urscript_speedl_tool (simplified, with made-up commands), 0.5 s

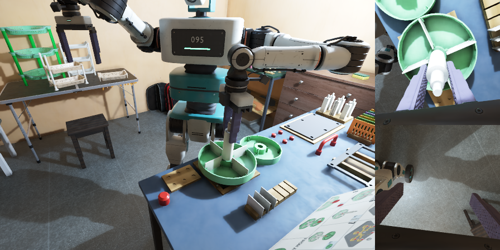R -447 176 856, 0 100 0, -98 0 21, 128. L 144 363 550, 0 100 0, 28 0 -96, 37. Base. Camera 517, 0 50 86, 100 0 0

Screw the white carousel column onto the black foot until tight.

right: speedl(in_tool([0.000, 0.000, 0.000, 0.00, 0.00, 0.00]), a=5)
right: rq_move(0)
left: speedl(in_tool([0.000, 0.001, 0.000, 0.00, 0.00, 0.01]), a=5)
left: rq_move(159)
set_base([0.000, 0.000, 0.000])
